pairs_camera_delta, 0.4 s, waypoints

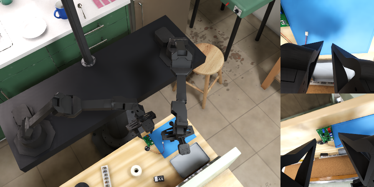R 31 208 1397, 30 79 54, 84 -48 25, 50. L 170 226 1376, -3 47 88, 98 -18 13, 19. Camera 1362, -4 -48 -88

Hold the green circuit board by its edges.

R: position x=+1 y=+3 z=+7 rotation rx=+0.1 ry=+0.3 rz=+0.0 grip=-6 | L: position x=+0 y=+0 z=+0
